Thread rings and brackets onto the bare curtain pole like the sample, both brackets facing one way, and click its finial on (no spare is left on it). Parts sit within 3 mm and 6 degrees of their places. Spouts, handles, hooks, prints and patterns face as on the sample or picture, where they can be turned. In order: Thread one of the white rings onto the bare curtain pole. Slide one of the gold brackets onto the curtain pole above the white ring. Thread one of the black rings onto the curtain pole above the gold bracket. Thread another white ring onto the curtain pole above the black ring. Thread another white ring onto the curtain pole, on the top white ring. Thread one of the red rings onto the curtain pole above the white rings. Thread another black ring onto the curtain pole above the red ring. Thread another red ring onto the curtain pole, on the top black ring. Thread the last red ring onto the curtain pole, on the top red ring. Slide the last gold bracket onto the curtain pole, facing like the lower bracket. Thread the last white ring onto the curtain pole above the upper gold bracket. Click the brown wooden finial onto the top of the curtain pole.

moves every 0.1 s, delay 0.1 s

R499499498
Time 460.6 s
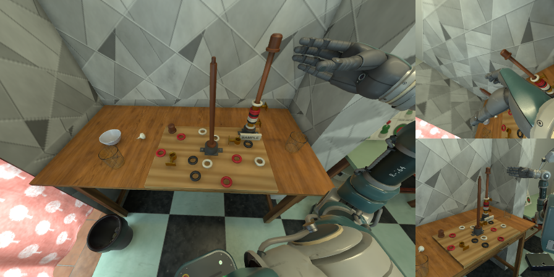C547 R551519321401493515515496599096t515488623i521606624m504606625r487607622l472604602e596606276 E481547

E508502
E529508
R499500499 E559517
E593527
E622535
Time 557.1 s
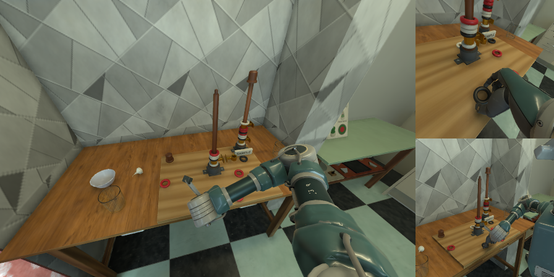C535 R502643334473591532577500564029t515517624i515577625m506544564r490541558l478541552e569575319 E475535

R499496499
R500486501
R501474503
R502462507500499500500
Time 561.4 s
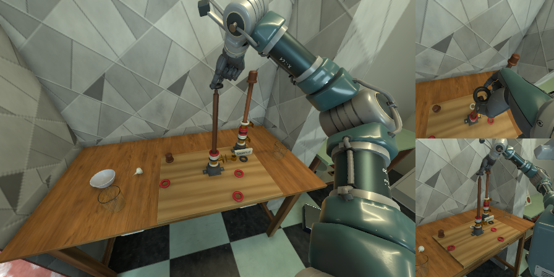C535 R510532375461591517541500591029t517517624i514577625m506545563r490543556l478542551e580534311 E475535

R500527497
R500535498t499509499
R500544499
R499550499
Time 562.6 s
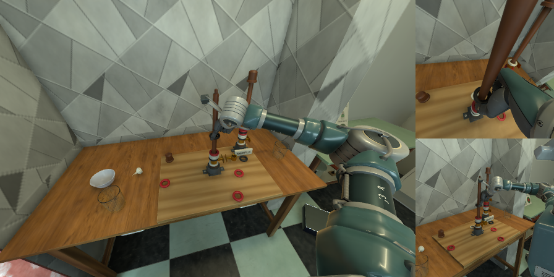C535 R510591374462591517540500591029t515517624i514577625m506545563r490543556l478542551e592555306 E475535

R499537499
R499526499
R500516499
R500507499
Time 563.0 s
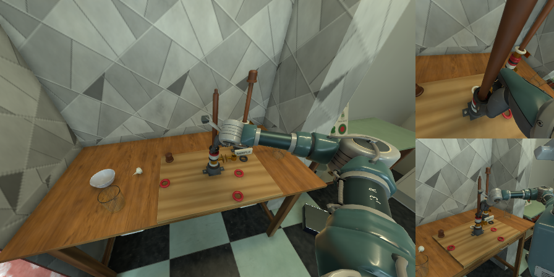C535 R510605374462591517541500591029t515517624i514577625m506545563r490543556l478542551e592559306 E475535

R500503498
hold
hold
hold
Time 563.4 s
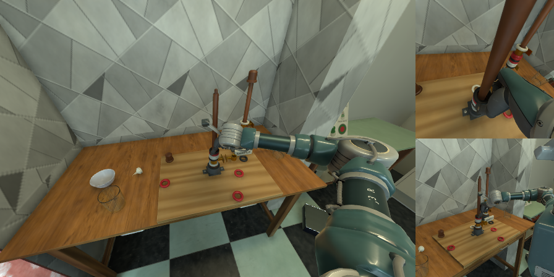C535 R510607374462591517541500591029t515517624i514577625m506545563r490543556l478542551e593559306 E475535

R499500499t500504500i501496500
R498500499t499500500i500499500
R498501499t500499500i500501500
R499501499t500499500i500502500
Rt501498500i500502500
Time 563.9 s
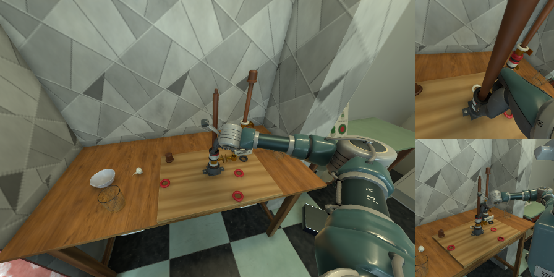C535 R509608375462591517541500591031t515515624i514578625m506545563r490543556l478542551e592559307 E475535

R501499498t500497500i500503500
R506495496t500492500i500508500m500499504r500499502l501498502
R513493493500499500500t500492500m500498507r500498506l500499503
R525504492500498501500m500498508r500499505l501498506
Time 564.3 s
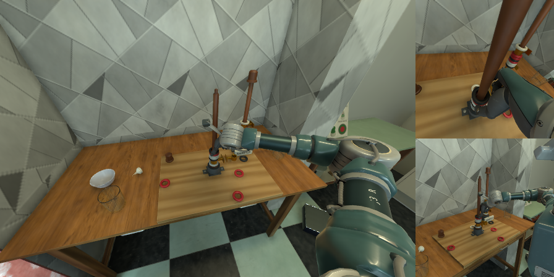C536 R511607374462591517540500591039t515510624i514584626m506544565r490542557l478541552e593559306 E475535

R535520492500496501500m500500506r500499503l500500504
R541532493500495501500m500501504r500500502l500499502
R540537493501495501500m500501503r500500502l500500502
R538539495501494501500r500500502
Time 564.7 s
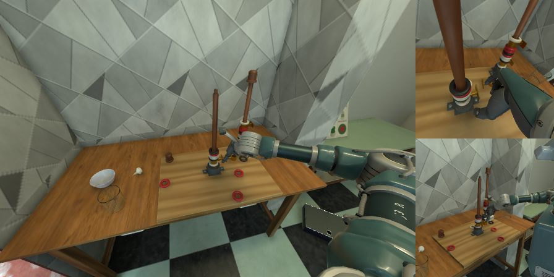C535 R526616371460590515535500594045t515506624i514587625m506544573r490541562l478540557e603561296 E475535

R535540495500493501500r500500502
R530537495500494501500r500500502l501500501
R524532495501495501500
R515522496
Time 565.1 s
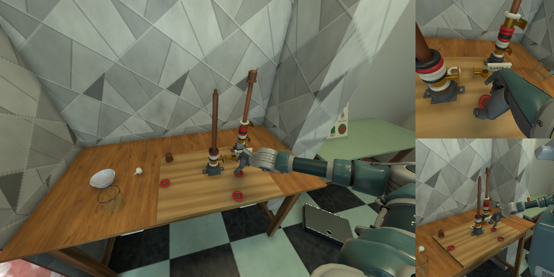C535 R540632370457589512527500596045t515506624i514587625m506544574r490541565l479540558e609561286 E475535

R509514497500499500500r500499501l500499501
R503507498
R501503498
R500501499
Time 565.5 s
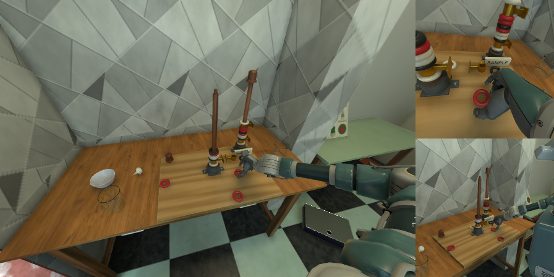C535 R543638369456589511525500597045t515506624i514587625m506544574r490540566l479539560e610562285 E475535

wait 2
R499499498
R499500498t500503500i501498500
R499505498t500505500i501496500
R500511499
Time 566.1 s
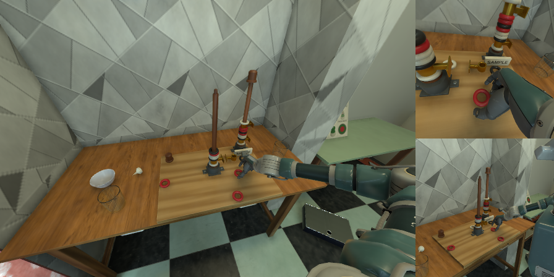C535 R544638369456589511525500597043t515507624i515586625m506544574r490540566l478539560e610562285 E475535

R500511499t500504500i500495500
R500508498t500503500
Rt500507500i500492500m500500498r500500498l500501498
R500502498500500500500t499500500i500499500m500500501r500500501l501500500
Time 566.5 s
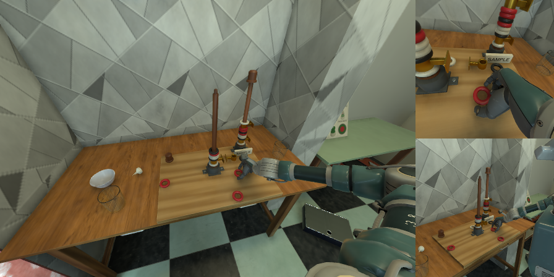C535 R544642369456589511525500597036t516511624i515582626m506544574r490540566l478539560e610563286 E475535

Rt499504500i500494500m500500499r500501500l501500500
Rt500509499i501491499m500500497r500501498l501500498
Ri500492499r500500497
Rt499507500i500496500m500500497r500500497
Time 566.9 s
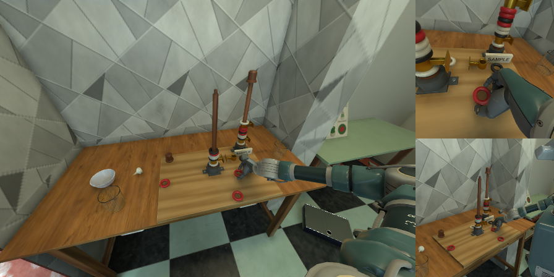C535 R544642369456589511525500597031t516514624i516576625m506544572r490541564l479539558e610563286 E475535

Ri500496500m500500497r500500497l500500498
R499501499t499508499i500493499m500500497l500500498
R499500499t499508499i500492499m500500497r500500497l500500498
Rt499510499i500491499m500500497r500500497l501501498
